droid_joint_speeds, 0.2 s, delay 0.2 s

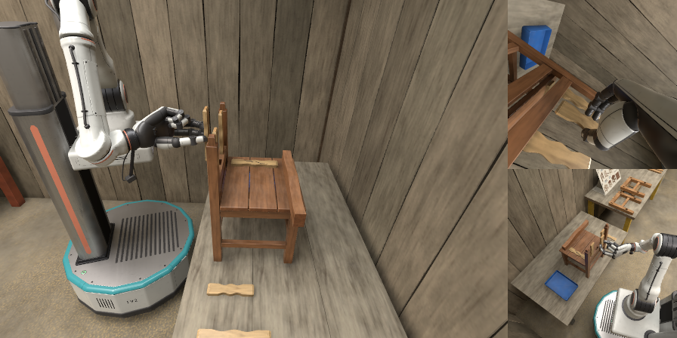R joints 87 22 130 -61 -124 -18, 365 -344 422, 96 -29 1, 29 96 4, 28, tips 21 39 177, 34 88 178, 9 89 178, -14 61 80, -31 60 72. Torso joints 426. Base. Camera 283 -1116 780, 27 80 -53, 95 -30 4

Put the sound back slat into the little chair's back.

[-0.15, 0.06, -0.08, 0.08, 0.11, -0.02, 0.90, 0.000, 0.000, 0.000, 0.000, 0.000, 0.000, 0.000, 0.000, 0.000, 0.000, 0.000, 0.000, 0.000, 0.000, 0.000, 0.000, 0.000, 0.000, 0.00]
